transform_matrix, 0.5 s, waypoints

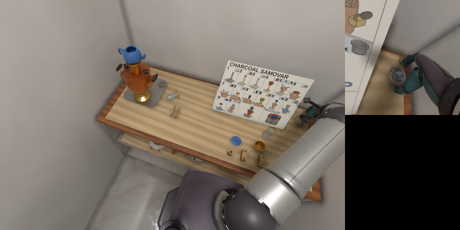R 701 -377 71, -1 0 -100, 93 -37 -1, 71, tips 15 4 125, 24 90 126, 6 90 125, -10 40 66, -21 39 59. Base. Camera 7 175 857, 48 18 -86, 35 -94 0
matrix: 0.366 0.931 -0.005 0.701 0.931 -0.366 0.003 -0.377 0.000 -0.006 -1.000 0.071; gripper: 0.071; thumb: 0.015 0.004 0.125; index: 0.024 0.090 0.126; middle: 0.006 0.090 0.125; ring: -0.010 0.040 0.066; little: -0.021 0.039 0.059
base: 0.000 0.000 0.000

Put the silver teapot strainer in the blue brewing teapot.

matrix: 0.367 0.930 -0.004 0.700 0.930 -0.367 0.002 -0.377 0.000 -0.005 -1.000 0.060; gripper: 0.067; thumb: 0.015 0.008 0.125; index: 0.024 0.086 0.126; middle: 0.006 0.085 0.125; ring: -0.010 0.040 0.067; little: -0.021 0.039 0.060
